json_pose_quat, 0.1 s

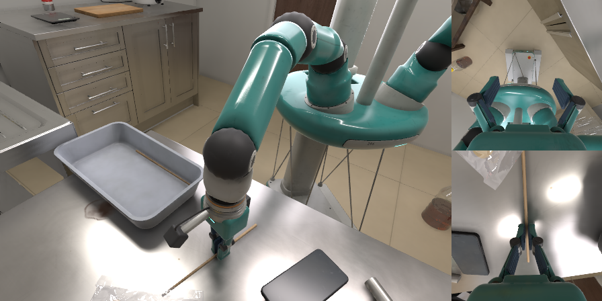R 500 -593 15, 0 0 -100, -87 -49 0, 4. L 438 -37 279, 0 0 -100, 0 -100 0, 96. Camera 769 -666 465, -77 19 -61, 20 98 6
{"right": {"position": [0.500, -0.593, 0.015], "rotation": [0.000, 0.864, -0.503, 0.000], "gripper": 0.004}, "left": {"position": [0.438, -0.037, 0.279], "rotation": [0.000, -1.000, 0.000, 0.001], "gripper": 0.096}}

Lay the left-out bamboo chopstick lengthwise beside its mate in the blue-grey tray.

{"right": {"position": [0.484, -0.581, 0.034], "rotation": [0.000, 0.855, -0.518, -0.001], "gripper": 0.000}, "left": {"position": [0.438, -0.037, 0.280]}}
